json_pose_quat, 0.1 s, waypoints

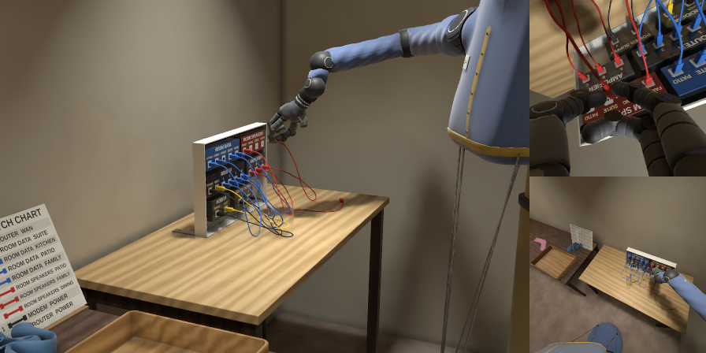R 687 -643 1128, 58 -29 -76, 73 61 32, 0, tips 0 -27 167, 15 0 171, -15 -25 119. Base. Camera 825 1847 1573, -4 -97 -23, -100 4 0
{"arm": {"position": [0.687, -0.643, 1.128], "rotation": [0.345, 0.443, 0.828, 0.007], "gripper": 0.000, "thumb": [0.000, -0.027, 0.167], "index": [0.015, 0.000, 0.171], "middle": [-0.015, -0.025, 0.119]}, "base": [0.000, 0.000, 0.000]}

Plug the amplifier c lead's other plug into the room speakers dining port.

{"arm": {"position": [0.731, -0.646, 1.102], "rotation": [0.346, 0.433, 0.832, 0.011], "thumb": [0.000, -0.015, 0.163], "index": [0.015, -0.022, 0.155]}}
